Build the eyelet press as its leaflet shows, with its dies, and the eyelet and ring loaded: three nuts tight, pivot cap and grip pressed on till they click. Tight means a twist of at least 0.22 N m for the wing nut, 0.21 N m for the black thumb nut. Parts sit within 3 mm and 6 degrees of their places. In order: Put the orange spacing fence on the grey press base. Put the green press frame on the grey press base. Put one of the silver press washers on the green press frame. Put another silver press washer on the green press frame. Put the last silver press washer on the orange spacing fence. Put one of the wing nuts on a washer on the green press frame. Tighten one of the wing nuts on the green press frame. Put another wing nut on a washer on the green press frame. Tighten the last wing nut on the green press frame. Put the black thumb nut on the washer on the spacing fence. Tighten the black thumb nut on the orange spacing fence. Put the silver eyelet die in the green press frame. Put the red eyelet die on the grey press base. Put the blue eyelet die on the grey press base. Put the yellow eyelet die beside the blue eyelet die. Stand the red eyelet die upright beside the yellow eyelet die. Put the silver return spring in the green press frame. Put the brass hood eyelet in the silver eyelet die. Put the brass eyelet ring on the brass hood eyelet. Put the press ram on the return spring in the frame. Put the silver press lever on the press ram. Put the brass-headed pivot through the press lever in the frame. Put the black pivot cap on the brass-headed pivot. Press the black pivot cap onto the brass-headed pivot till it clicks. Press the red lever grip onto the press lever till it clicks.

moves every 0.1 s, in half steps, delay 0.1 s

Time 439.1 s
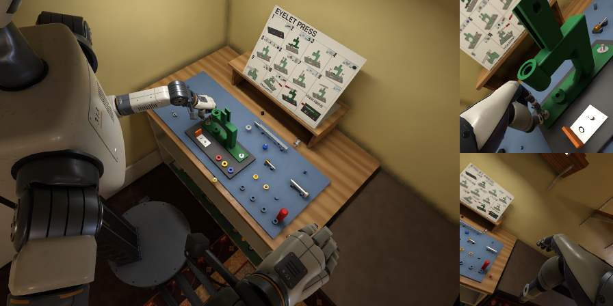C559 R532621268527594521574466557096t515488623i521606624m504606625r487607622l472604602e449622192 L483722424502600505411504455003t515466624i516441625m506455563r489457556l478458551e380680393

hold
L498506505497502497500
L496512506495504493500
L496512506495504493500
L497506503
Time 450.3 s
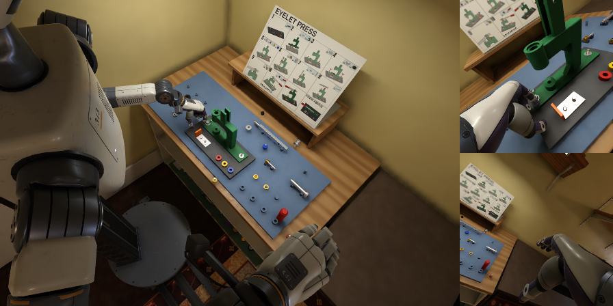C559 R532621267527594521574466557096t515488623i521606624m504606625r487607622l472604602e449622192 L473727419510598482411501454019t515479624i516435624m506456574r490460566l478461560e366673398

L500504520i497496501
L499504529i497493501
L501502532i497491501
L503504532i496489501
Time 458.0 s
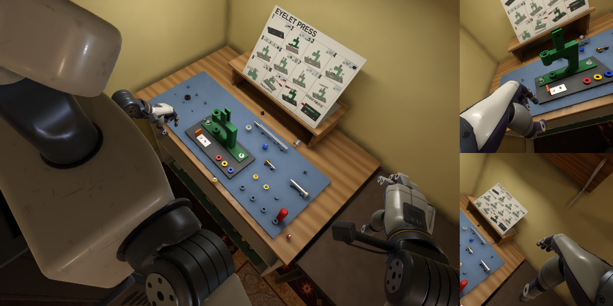C559 R577621289516594531543466584096t515488623i521606624m504606625r487607622l472604602e534622186 L449704395517598488440500420023t515479624i515427625m506456574r490460566l478461560e359665333

hold
hold
hold
hold
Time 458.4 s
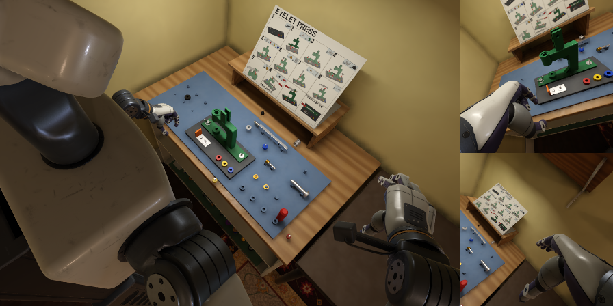C559 R577621289516594531543466584096t515488623i521606624m504606625r487607622l472604602e534622186 L449704395517598488440500420023t515479624i515427625m506456574r490460566l478461560e359665333

R502502499
R500510500e500510500 L500510500e500510500
R500526500e500526500 L500526500e500526500
R498544501e498542501 L500544500e500540500
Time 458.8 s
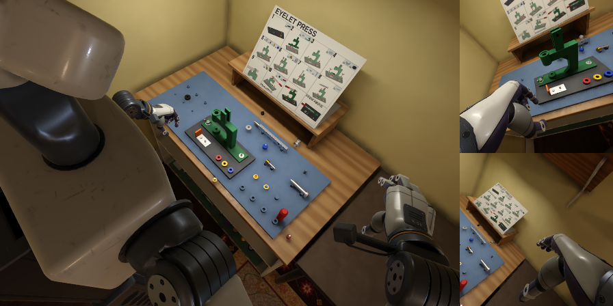C559 R577622289516594531543466584096t515488623i521606624m504606625r487607622l472604602e534622186 L449705395517598488440500420023t515479624i515427625m506456574r490460566l478461560e359665333

R500556500e496550500 L500556500e501546497
R500554500e497548499 L500554500e501546497
R502548499e497548499 L500550500e501546497
R500542500e500544500 L500544500e500544500
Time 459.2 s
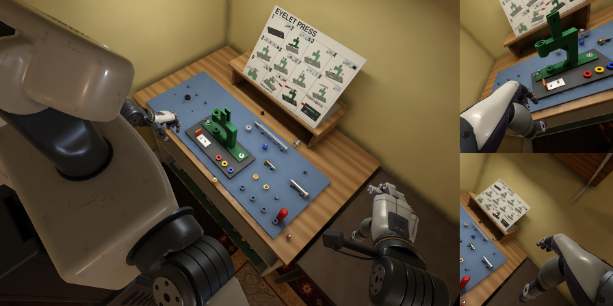C559 R577633289515594531543466584096t515488623i521606624m504606625r487607622l472604602e533631185 L449716395517598488440500420023t515479624i515427625m506456574r490460566l478461560e360674332

R500542500e500544500 L500542500e500544500
R500540500e502542499 L500540500e498544501
R500532500e507538501 L500532500e499544503
Re505522502 Le499528503
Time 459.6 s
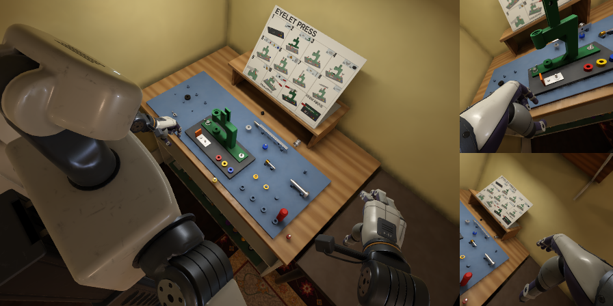C559 R577641289516594531543466584096t515488623i521606624m504606625r487607622l472604602e533640186 L449724395517598488440500420023t515479624i515427625m506456574r490460566l478461560e360682332

hold
hold
hold
hold
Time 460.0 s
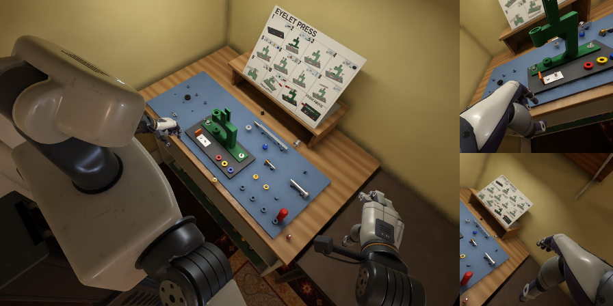C559 R577641289516594531543466584096t515488623i521606624m504606625r487607622l472604602e534643186 L449725395517598488440500420023t515479624i515427625m506456574r490460566l478461560e359686333

hold
L500494520503502503500t500496500i500504500
L499486544506504508500
L499476574513508516500
L499474594518510523500t500498500i500502500
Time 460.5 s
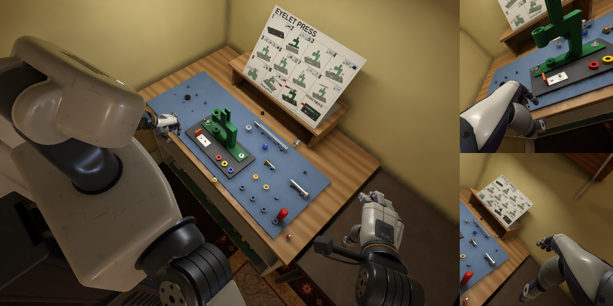C559 R577642289516594531543466584096t515488623i521606624m504606625r487607622l472604602e534643186 L449723400513599490438500421018t516476624i515430625m506456574r490460566l478461560e360686337

L499474609525512528500t501486497i502514497m500500498r500500498l501500498
L499478616529514531500t500494499i500506499m500500499r500500499l501500500
L496492613529514531500t501482495i502517495m500500498r500499498l501500498
L492510603524514527500t499507502i498493502m500500502r500500501l500500501
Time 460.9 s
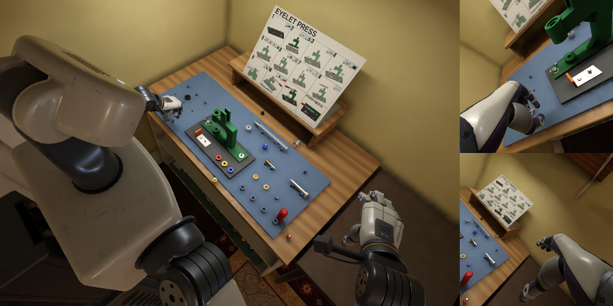C559 R577642289516594531543466584096t515488623i521606624m504606625r487607622l472604602e534643186 L448719422493600507431501427005t516467623i516439624m506456573r490460565l479461559e363686358

L488530575519510518500
L490538543513506510500m500500502
L494530516
L497512503503500501500
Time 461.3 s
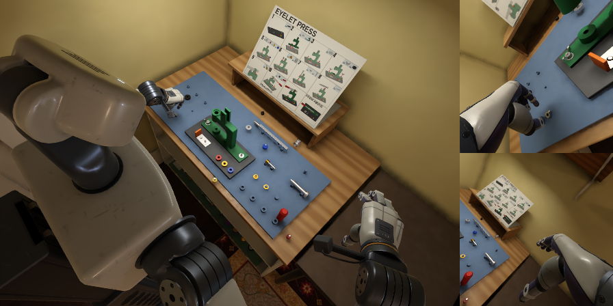C559 R577642290516594531543466584096t515488623i521606624m504606625r487607622l472604602e534643186 L445723436483597518427500431013t515473624i515433625m506456575r490460566l479461559e366684368

hold
hold
hold
L499518503500496500500
L498534505500492500500
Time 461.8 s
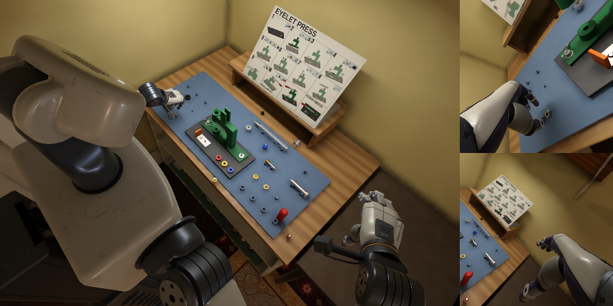C559 R577642289516594531543466584096t515488623i521606624m504606625r487607622l472604602e534643186 L445725436482597519427500431015t515474625i515432625m506456575r490460566l479461560e366684367

L494544507
L494540507
L494534507
L495526504
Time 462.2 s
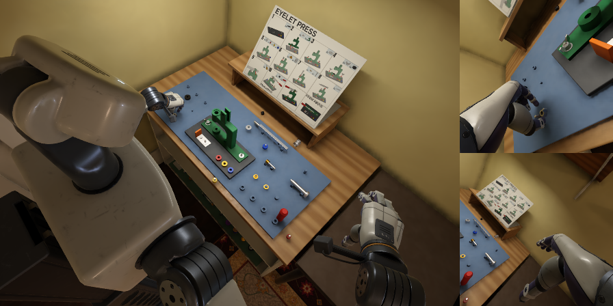C559 R577642289516594531543466584096t515488623i521606624m504606625r487607622l472604602e534643186 L444732437482597518430500429015t515474625i515432625m506456575r490460566l479461560e367686365

L497514503
hold
Li500499500
hold
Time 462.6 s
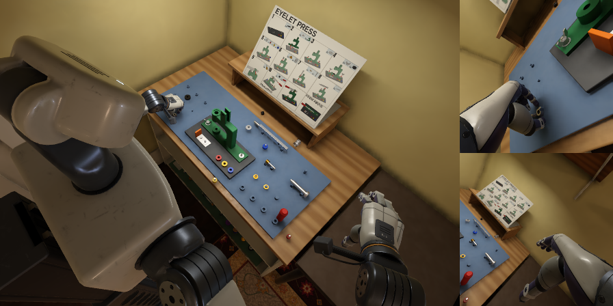C559 R577642289516594531543465584096t515488623i521606624m504606625r487607622l472604602e534643186 L444735438482597518430500429015t515475625i515432625m506456575r490460566l479461560e368687365

hold
Lt500494500i500505500
hold
hold
Lt500492499i500505500
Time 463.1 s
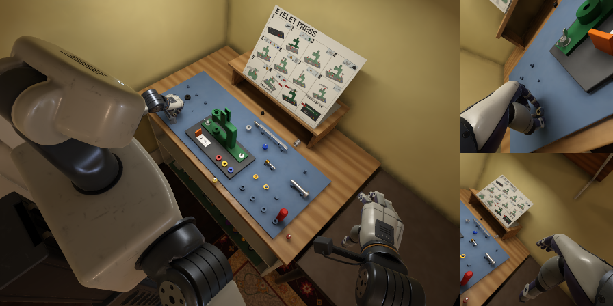C559 R577642289516594531543465584096t515488623i521606624m504606625r487607622l472604602e534643186 L444735438482597518430500429013t515474625i515435626m506456575r490460566l479461560e368687365

Lt500492499i500505500
Lt500492499i500505500
Lt501493500i501506500
Lt501497499i501502499
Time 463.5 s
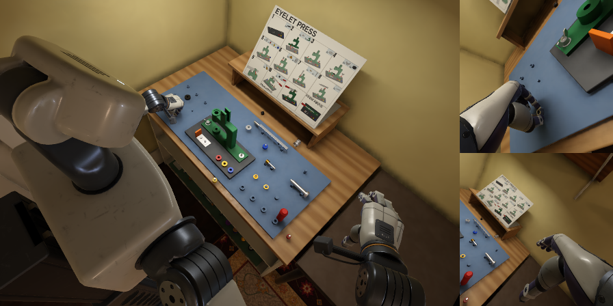C559 R577642289516594531543466584096t515488623i521606624m504606625r487607622l472604602e534643186 L444735438482597518430500429005t514468625i516441626m506456575r490460566l479461560e368687365

Lt501492497i501507497m500500498r500500499l500500499
Lt501487495i502513495m500500497r500500497l501500497
L499494498t501486495i502515494m500500497
L498472496m500500497r500500497l501499497
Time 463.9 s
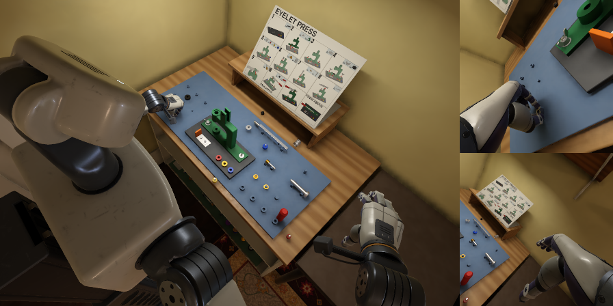C559 R577642289516594531543466584096t515488623i521606624m504606625r487607622l472604602e534643186 L444735438482597519430501429003t515466624i516441625m506456573r490460565l479461558e368687364

L503444481500502500500t501489497i502512496m500500497r500500497l501500497
L507424456500504500500t501493498i501507498m500500497l500500498
L512432421500506500500t501494499i501505499m500500497r500500497l500500498
L516460393500508500500i501506498m500500497l500499498
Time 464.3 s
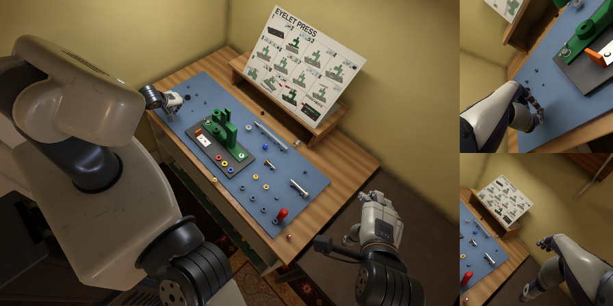C559 R577642289516594531543466584096t515488623i521606624m504606625r487607622l472604602e534643186 L445724433482597519428501430003t514467624i516442625m507456569r490460561l479461555e365685365

L528486377500508500500t501492498i501508498m500500497r500499498
L549498379500510500500t502490497i502510497m500500497r500499498l500499498
L569502390500510500500t502489496i502511496m500500497
L586502400499510498500t502487496i502512496r500499498
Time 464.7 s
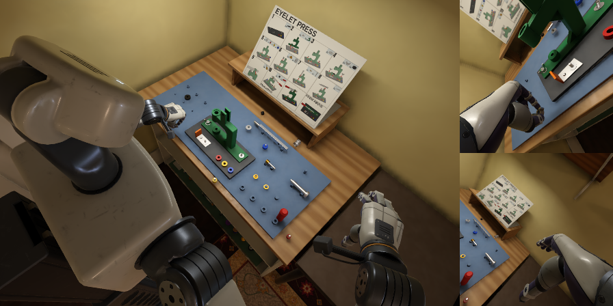C559 R577642289516594531543466584096t515488623i521606624m504606625r487607622l472604602e534643186 L452721410484596521424501435003t515467624i516442625m507456565r490459558l479459552e364687355

L595502407499510498500t502486496i502513495m500499498l500499499
L600502412499512498500r500499499
L603500415500512500500r500499499
L604500419500512500500r500498499
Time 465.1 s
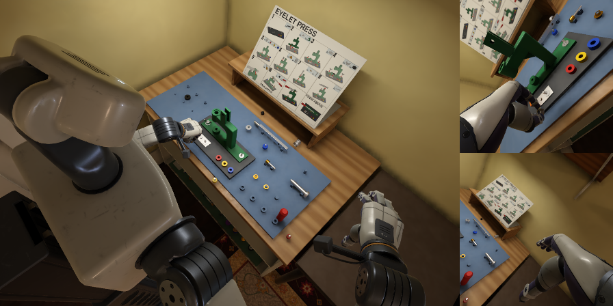C559 R577642289516594531543466584096t515488623i521606624m504606625r487607622l472604602e534643186 L471721392486597522420502440003t515466624i517442625m507455563r490459557l478458551e378697349

L609498423499512498500t501491497i500509497
L610496427499512498500t502492498i500507498e597522509
L615490434499512498500t501494498i500505498r499500500e602512546
L618486445500510500500i501506498m500500501r499500501e612498579
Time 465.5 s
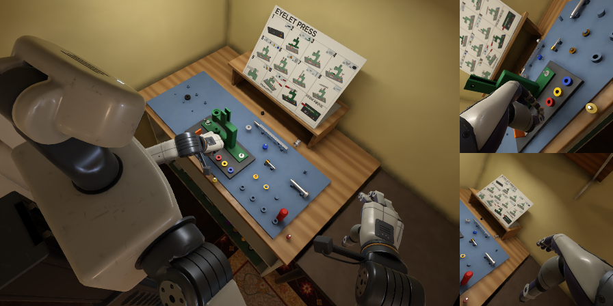C559 R577642289516594531543466584096t515488623i521606624m504606625r487607622l472604602e534643186 L493720377488597523415502447003t515467624i516442625m507455563r490457556l478458551e398703346

L614476476499510498500t501492497i501508497e615484592
L607460516499510498500t501490497i501509497e610470601
L585472546499508498500t502489497i502511497m500500499r500500499e581466587
L561506557499506498500t501488497i502512496e541474556
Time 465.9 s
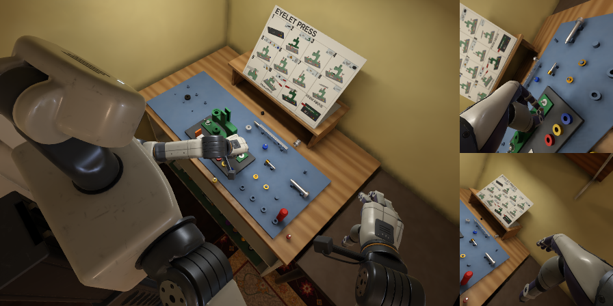C559 R577642289516594531543466584096t515488623i521606624m504606625r487607622l472604602e534643186 L513716373490596524412503452003t515467624i516442625m507455564r490457557l478458551e420701363

L534538544t501487496i502514495e507492517
L513546525e490506491
L502538510499502498500t502486496e486508487
Lt502488496i502512496
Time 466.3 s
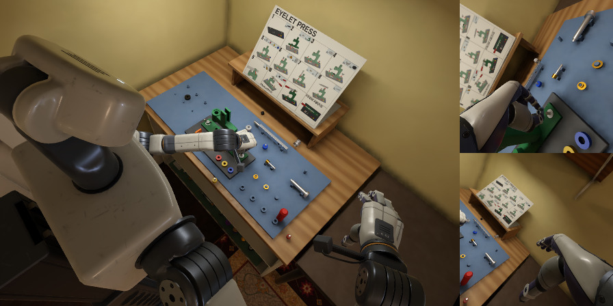C559 R577642289516594531543466584096t515488623i521606624m504606625r487607622l472604602e534643186 L521721382491597524411503455003t515466624i516442625m507455563r490457556l478458551e425698369

Lt501492498i501508498
Lt501494498i501506498m500500501
Li501507498r500500501l501500501
L499502498m500501502
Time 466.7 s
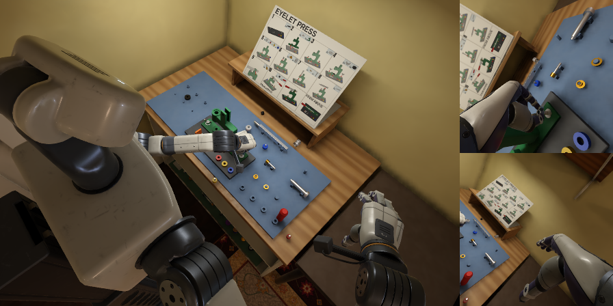C559 R577642289516594531543466584096t515488623i521606624m504606625r487607622l472604602e534643186 L521722382491597524411503455003t515466624i516441626m507455563r490457556l478458551e424699369

L499506498504506498500
L498510496508510499500
L499510498506508499500
L500510500
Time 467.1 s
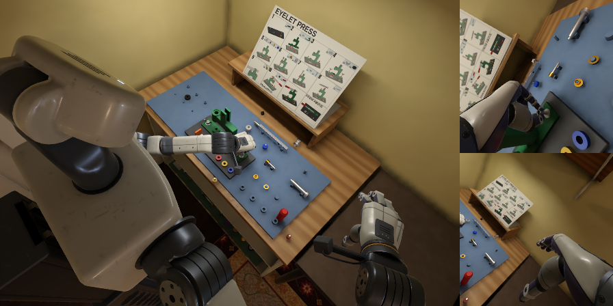C559 R577642289516594531543466584096t515488623i521606624m504606625r487607622l472604602e534643186 L521723382493596527409505458003t515467624i516441626m507456565r490457557l479458552e423699369

L500512500
L500514500
L500512500
L500510500
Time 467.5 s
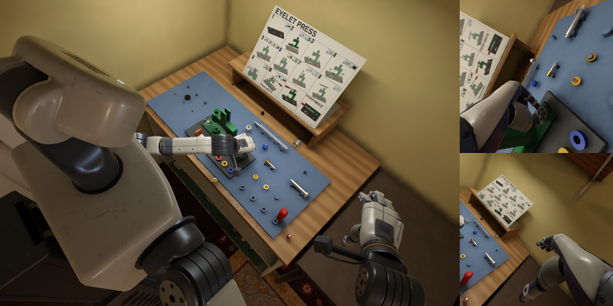C559 R577642289516594531543466584096t515488623i521606624m504606625r487607622l472604602e534643186 L521726382493596528409505460003t515467624i516441626m507456565r490457557l479458552e422699369

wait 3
Lt500497499i501504499
Lt501500500i500501500
Lt500502500i500498500
Lt500504500i499496500
Lt500511500i499488499m500500502r500500502l500501502
